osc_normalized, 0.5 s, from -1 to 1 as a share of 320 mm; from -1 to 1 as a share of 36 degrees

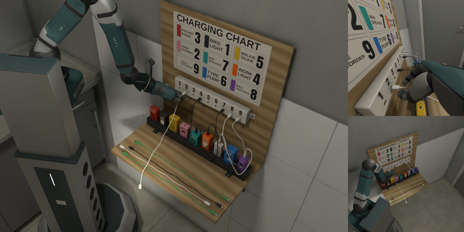R 145 -515 1066, 60 -50 -62, -67 -74 -4, 8, tips 15 30 124, 15 63 126, 6 44 73. Base. Camera -992 -669 1989, 73 12 -67, 16 -99 0

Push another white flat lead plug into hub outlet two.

[0.003, 0.000, -0.007, 0.000, 0.000, 0.000, 0.99, 0.003, 0.019, 0.003, 0.003, -0.022, 0.001, 0.001, -0.004, 0.002, 0.000, 0.000, 0.000]
